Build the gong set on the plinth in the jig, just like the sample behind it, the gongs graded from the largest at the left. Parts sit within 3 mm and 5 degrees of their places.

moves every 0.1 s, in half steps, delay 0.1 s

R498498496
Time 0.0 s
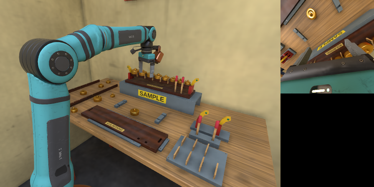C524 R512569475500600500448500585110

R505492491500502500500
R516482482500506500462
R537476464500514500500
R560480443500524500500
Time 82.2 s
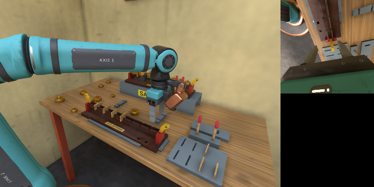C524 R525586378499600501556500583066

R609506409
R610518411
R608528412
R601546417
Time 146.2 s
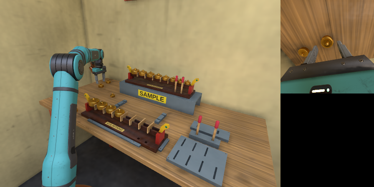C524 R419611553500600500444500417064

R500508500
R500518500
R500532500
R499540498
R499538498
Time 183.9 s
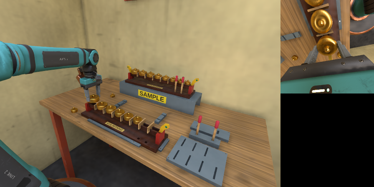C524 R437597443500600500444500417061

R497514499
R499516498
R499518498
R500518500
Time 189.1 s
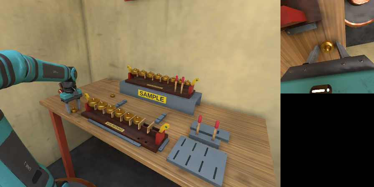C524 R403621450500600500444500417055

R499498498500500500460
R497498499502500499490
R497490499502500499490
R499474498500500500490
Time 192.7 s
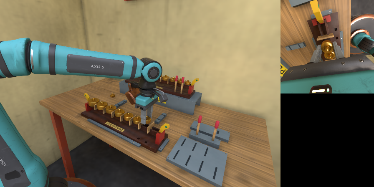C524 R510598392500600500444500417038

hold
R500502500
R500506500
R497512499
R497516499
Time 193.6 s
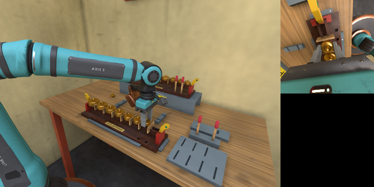C524 R510602393500600500444500417038

R497512499
R497506499
hold
hold
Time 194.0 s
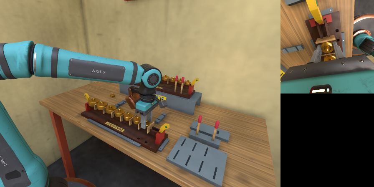C524 R510604393500600500444500417038

R497502499500500500511
hold
hold
hold
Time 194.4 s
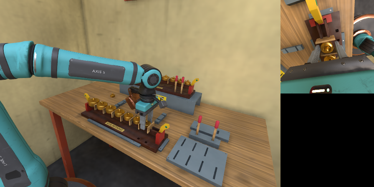C524 R510605393500600500444500417049

R500488500
R500474500
R494454507
R487438521
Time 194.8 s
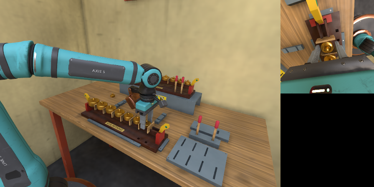C524 R511603393500600500444500417049

R474432546500500500503
R458442575
R445456600
R436472615
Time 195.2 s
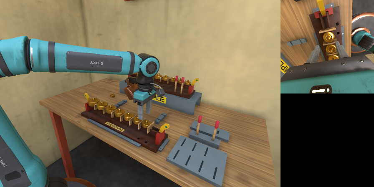C524 R506593401500600500444500417052

R434484620
R433492623
R433500623
R433504623
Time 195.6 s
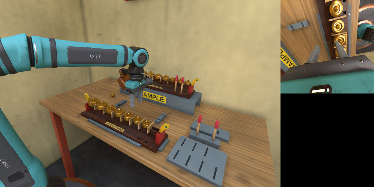C524 R496590421500600499443500418052

R433508623
R433510623
R433512623
R433516623
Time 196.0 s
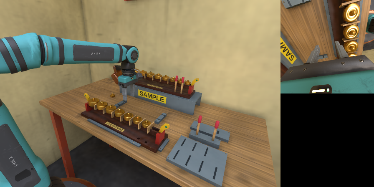C524 R485592441500600499443500418052

R433518623
R433520623
R433524623
R435526622
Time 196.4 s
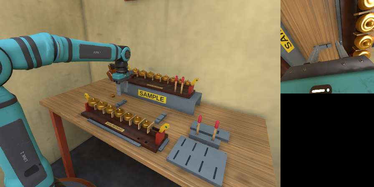C524 R474595462500600499444500417052

R435528622
R436530619
R435534617
R437538617
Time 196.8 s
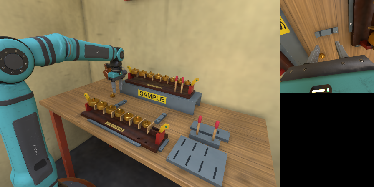C524 R464599482500600499444500417052

R441542611
R448548597
R460548574
R474546546
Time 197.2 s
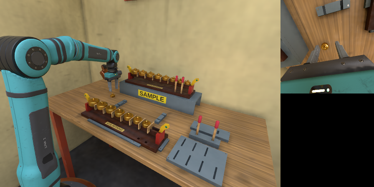C524 R454607500500600499444500417052

R486536523
R494522507
hold
hold
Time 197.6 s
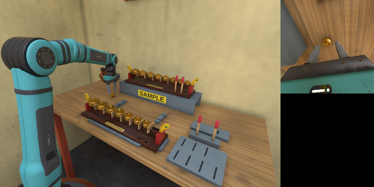C524 R452613504500600500444500417052

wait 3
R499496498
hold
hold
R500506500
R501516502
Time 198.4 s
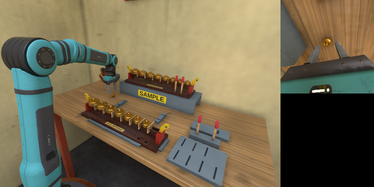C524 R452613504500600500444500417052

R501528502
R500536500
R499534498
R499530498
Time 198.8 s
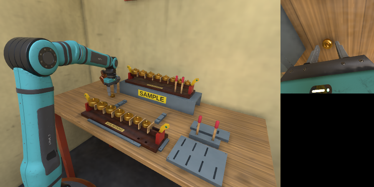C524 R452619505500600500444500417052

R499518498
hold
hold
hold
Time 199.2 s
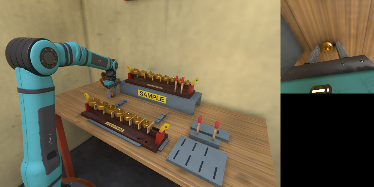C524 R452621505500600500444500417052

R499496498500500500460
R499496498500500500460
R499498498500500500460
hold
R501488497
R500472496
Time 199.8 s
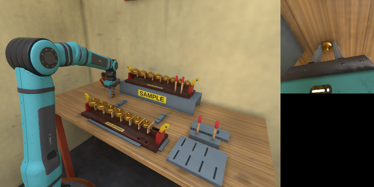C524 R452621505500600500444500417034

R507456482
R521444458
R539440429
R554440403
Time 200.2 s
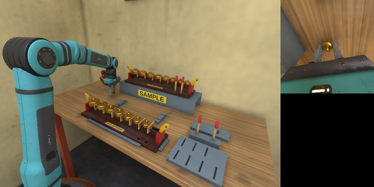C524 R454615501500600500444500417034

R563444388
R566448380
R569454377
R570458376
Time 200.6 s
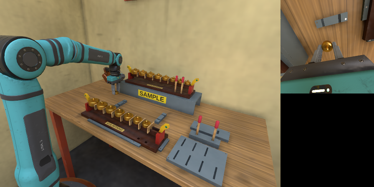C524 R464606483499600501444500417034

R570460374
R570464374
R569464372
R571468371
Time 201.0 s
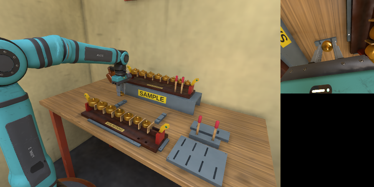C524 R476600463499600501444500417034

R571468371
R571470371
R571472371
R573476371
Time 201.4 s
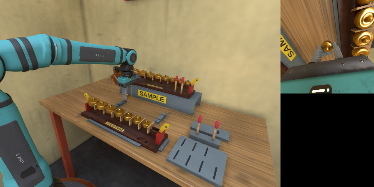C524 R488595442499600501444500417034

R573478371
R573480371
R573484371
R573486371
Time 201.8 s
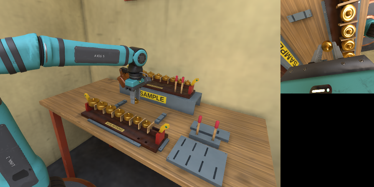C524 R498592424499600501444500417034

R573492371
R573498371
R567510377
R561522389
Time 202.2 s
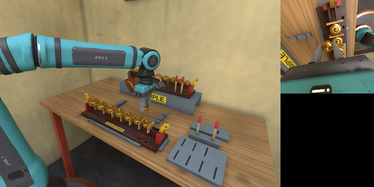C524 R512590400499600501444500417034

R546534415
R530542443
R516538471
hold
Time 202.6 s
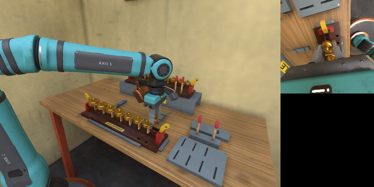C524 R519596387499600501444500417034

hold
hold
hold
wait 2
R498500501
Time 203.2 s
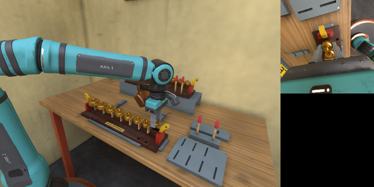C524 R520598386500600500444500417034

R496500502
hold
hold
hold
R497500499
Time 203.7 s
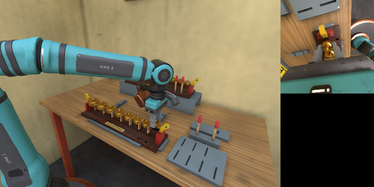C524 R520599386500600500444500417034

R497504499
R497510499
R498514501
R498518501
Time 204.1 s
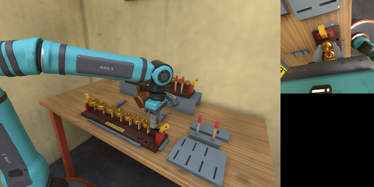C524 R520600386499600500444500417034

R498518501
R497518499
R497516499
R497510499
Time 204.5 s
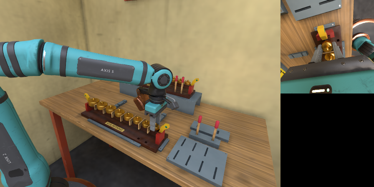C524 R520604386499600500444500417034

hold
hold
hold
R497500499500500500511
hold
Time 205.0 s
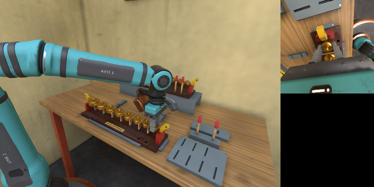C524 R520604386500600500444500417034

hold
hold
R500490500
R500476500
R503456501
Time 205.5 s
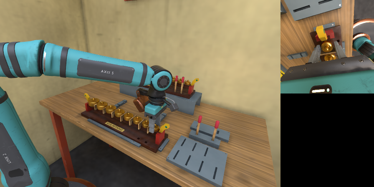C524 R520604386499600500444500417045

R507434501
R527422501500500500483
R554416505
R585426509
